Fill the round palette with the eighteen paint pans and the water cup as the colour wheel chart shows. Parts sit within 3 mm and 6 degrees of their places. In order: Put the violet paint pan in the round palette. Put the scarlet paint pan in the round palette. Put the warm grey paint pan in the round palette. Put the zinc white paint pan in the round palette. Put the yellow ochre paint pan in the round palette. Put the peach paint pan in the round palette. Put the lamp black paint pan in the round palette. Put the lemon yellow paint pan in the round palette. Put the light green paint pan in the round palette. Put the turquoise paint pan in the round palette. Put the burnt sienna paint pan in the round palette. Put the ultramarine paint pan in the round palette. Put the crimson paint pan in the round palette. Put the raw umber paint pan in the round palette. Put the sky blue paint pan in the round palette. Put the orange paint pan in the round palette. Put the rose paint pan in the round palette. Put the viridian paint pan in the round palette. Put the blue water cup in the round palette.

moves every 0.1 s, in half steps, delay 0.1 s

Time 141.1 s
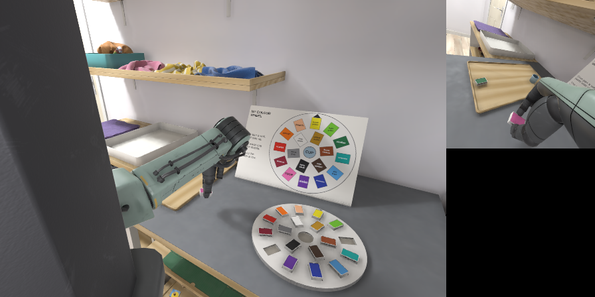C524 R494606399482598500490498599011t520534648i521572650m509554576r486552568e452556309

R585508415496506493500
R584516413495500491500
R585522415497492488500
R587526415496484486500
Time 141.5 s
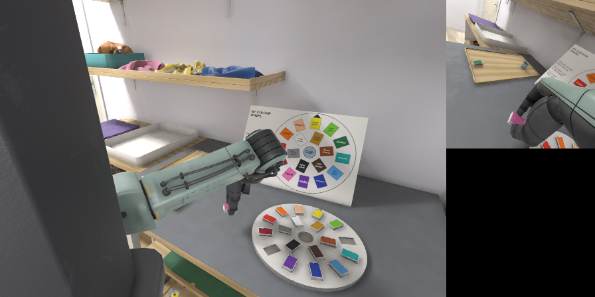C524 R513608380486599501493498600011t520534648i521572650m509554576r486552568e451556312

R583528418496474486500
R574526428498466486500
R560522445499466488500
R538516465497476490500
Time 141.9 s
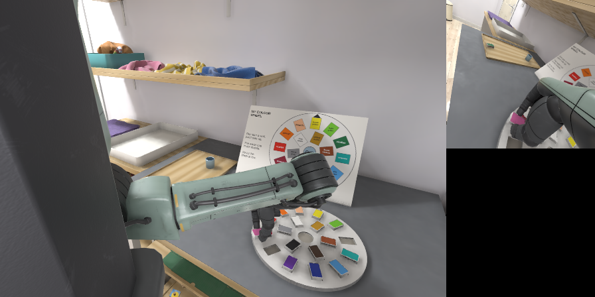C524 R531614363496600501475498597011t520534648i521572650m509554576r486552568e462556316

R518510483497486495500
R507504494
hold
hold
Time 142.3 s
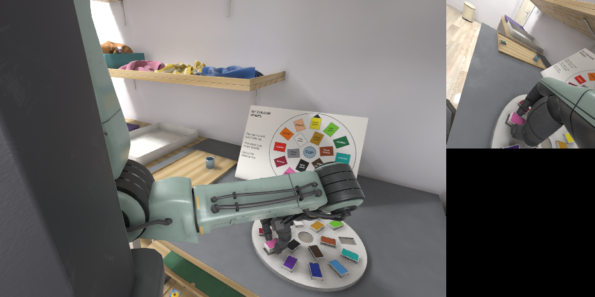C524 R537616358500600501464499593011t520534648i521572650m509554575r486552568e468555317

R499508502t500504499i500496499
R497516503500498500500t500501500i500499500
R499514502t500499500i500501500
R501506502
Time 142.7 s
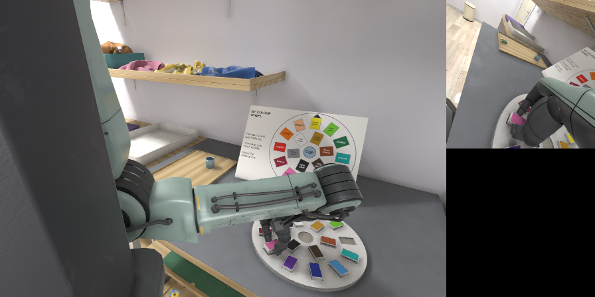C524 R536618358500600500463500593011t520533648i521573650m509554576r486552568e468555317

R500502500t500499500i500501500
R500498500t500499500i500501500
R500484500t500496500i499504500
R498470501t500495500i499508500m500500502r500498505
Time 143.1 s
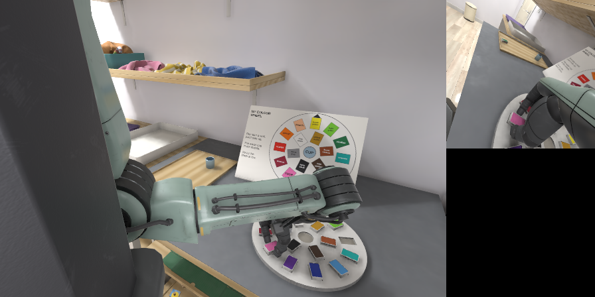C524 R536619358500600500463500593014t519532648i521574650m509554575r486552568e468555317

R491470505500498500500t500497500m500498509r501497508
R481474513500496500500t501500500m500499506r501497508
R458478528498490501500t500502500m499499509r500499506
R435482542500484500500m499500506r500500504
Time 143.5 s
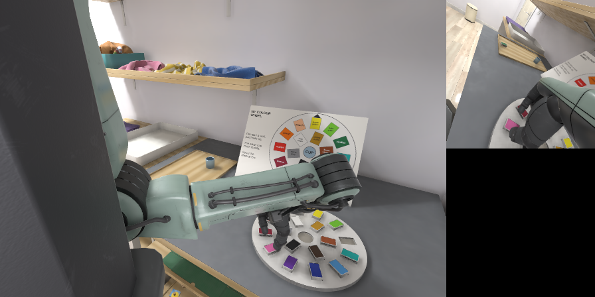C524 R534612360501600500462500592020t519528648i520582650m509552582r487548575e466556317

R416488558500478500500m499500506r500500503
R402492566500476500500
R398496567501474502500
R400498566502474501500m500500501
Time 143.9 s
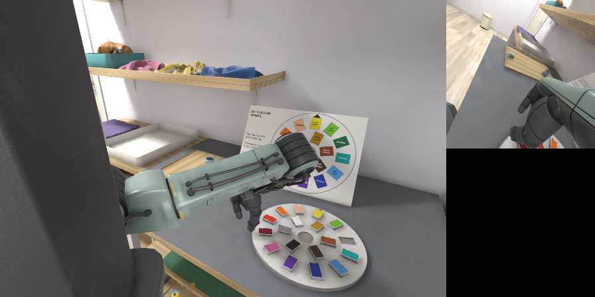C524 R517609372501600499448502585019t519529648i520583650m508552589r487548579e458556315

R404500565502476501500
R404500565503476503500
R404500565503476503500
R406500565503476503500
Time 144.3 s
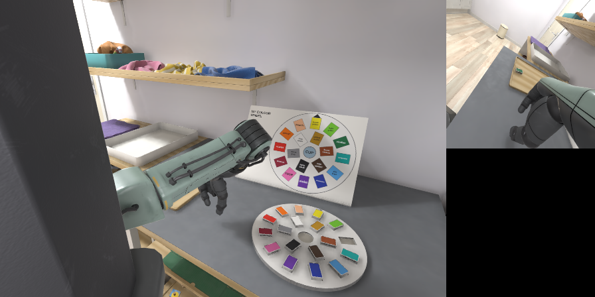C524 R495609386502600498433502574019t519530648i520583650m508552589r487548579e454556312

R406502565503476503500
R406506565503476503500
R404512565503476503500
R400516568503476503500
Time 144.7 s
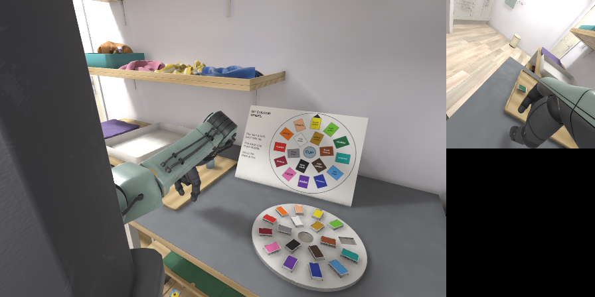C524 R475610400502600498420502560019t519530648i520583650m508552589r487548579e457556314

R402518568503476503500
R413518561503478503500
R432516547503482503500
R458512530502490501500
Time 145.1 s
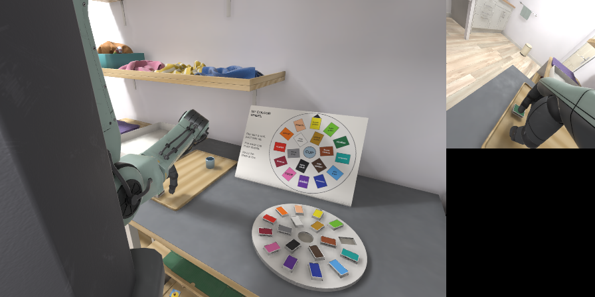C524 R454614414501600499411502545019t519530648i520583650m508552589r487548579e460556323

R479506514502496501500
R493502506
hold
R501500502501500502500
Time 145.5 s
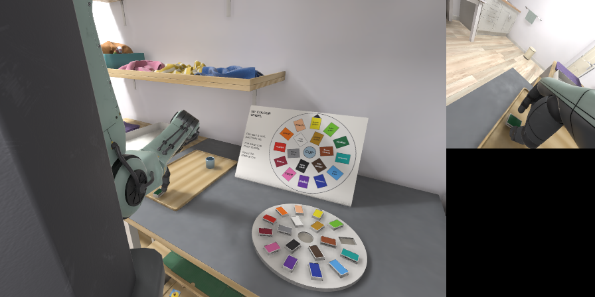C524 R448616418501600500408501540019t519530648i520583650m508552589r487548579e460555327

hold
R500506500t500502500i500496500
R500522500t500504500i500494500
R500528500t500504500
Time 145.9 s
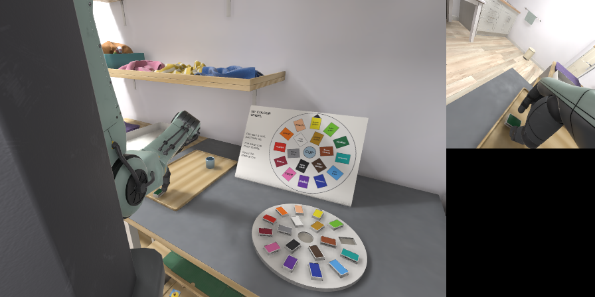C524 R448616419500600500408500540018t519530648i520582650m508552589r487548579e461555327

R500516500t500504500i501494500
R500506500t500504500i501494500
Rt500504500i501494500
Rt500501500i500497499
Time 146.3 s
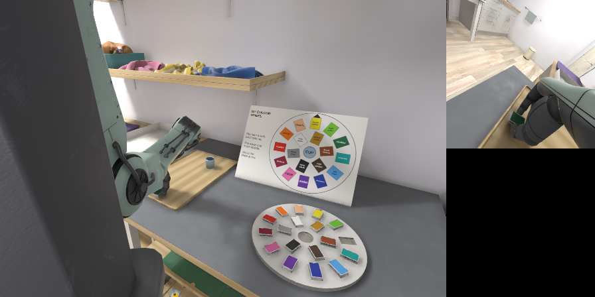C524 R448620419500600500408500540010t520534649i521575651m508552589r487548579e461555328

Rt500504499i500494498m500500498r500500498
Rt501507498i501492497m500500496r500500496
R500500500i501493498
R500494500t501509498i501492498m500500496r500500496
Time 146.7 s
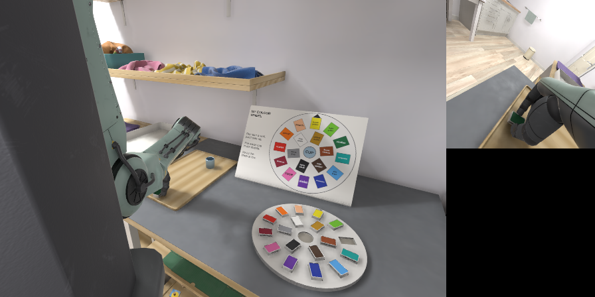C524 R448620419500600500408500540009t520535649i521573650m508552588r487548578e461555328

R500480500m500500496r500500497
R504466499r500500497
R511460495500502500500m500500496r500501497
R528460488500508500500
